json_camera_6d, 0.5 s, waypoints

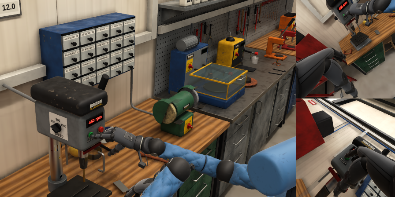R -186 185 1538, -84 30 46, -50 -74 -44, 70, tips 17 -13 122, 29 103 125, 6 44 75, -13 40 67. L -1 347 1204, -4 92 40, 83 25 -50, 96, tips 17 13 122, 29 -106 123, 6 -107 125, -18 -107 121. Camera 2115, 4 -92 -40
{"right": {"position": [-0.186, 0.185, 1.538], "rotation": [-0.210, 0.598, -0.773, -0.502, -0.745, -0.440], "gripper": 0.070, "thumb": [0.017, -0.013, 0.122], "index": [0.029, 0.103, 0.125], "middle": [0.006, 0.044, 0.075], "ring": [-0.013, 0.040, 0.067]}, "left": {"position": [-0.001, 0.347, 1.204], "rotation": [0.560, -0.310, 0.768, 0.827, 0.250, -0.503], "gripper": 0.096, "thumb": [0.017, 0.013, 0.122], "index": [0.029, -0.106, 0.123], "middle": [0.006, -0.107, 0.125], "ring": [-0.018, -0.107, 0.121]}}

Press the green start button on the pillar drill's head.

{"right": {"position": [-0.153, 0.184, 1.546], "rotation": [-0.218, 0.590, -0.777, -0.518, -0.745, -0.421], "gripper": 0.071, "thumb": [0.017, -0.013, 0.122], "index": [0.029, 0.107, 0.123], "middle": [0.006, 0.044, 0.075], "ring": [-0.013, 0.040, 0.068]}, "left": {"position": [-0.002, 0.347, 1.204], "rotation": [0.560, -0.310, 0.768, 0.827, 0.250, -0.503], "gripper": 0.096, "thumb": [0.017, 0.013, 0.122], "index": [0.029, -0.106, 0.123], "middle": [0.006, -0.107, 0.125], "ring": [-0.018, -0.107, 0.121]}}
